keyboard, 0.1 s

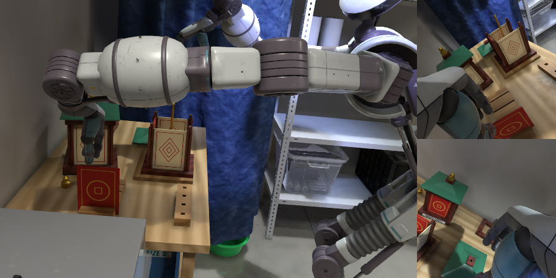R -41 279 1515, 0 100 0, -100 0 -2, 55, tips 21 20 153, 30 96 155, 6 96 155. L -254 429 947, 1 100 0, 2 0 -100, 18, tips 21 -39 153, 29 -77 154, 5 -77 154. Base. Camera 1410, 4 35 93, 100 -10 0

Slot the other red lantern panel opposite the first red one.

L> f5
